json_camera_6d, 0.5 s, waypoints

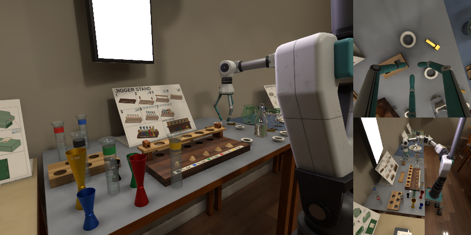R 288 8 1092, 3 98 20, 94 4 -35, 37, tips 0 -25 200, 22 12 200, -22 13 199. Base. Camera 308, -3 -98 -21
{"arm": {"position": [0.288, 0.008, 1.092], "rotation": [0.348, -0.202, 0.916, 0.937, 0.041, -0.347], "gripper": 0.037, "thumb": [0.000, -0.025, 0.200], "index": [0.022, 0.012, 0.200], "middle": [-0.022, 0.013, 0.199]}, "base": [0.000, 0.000, 0.000]}

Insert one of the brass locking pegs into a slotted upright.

{"arm": {"position": [0.307, 0.005, 1.109], "rotation": [0.902, -0.117, 0.416, 0.431, 0.172, -0.886], "gripper": 0.038, "thumb": [0.000, -0.026, 0.200], "index": [0.022, 0.012, 0.200], "middle": [-0.021, 0.013, 0.199]}, "base": [0.000, 0.000, 0.000]}
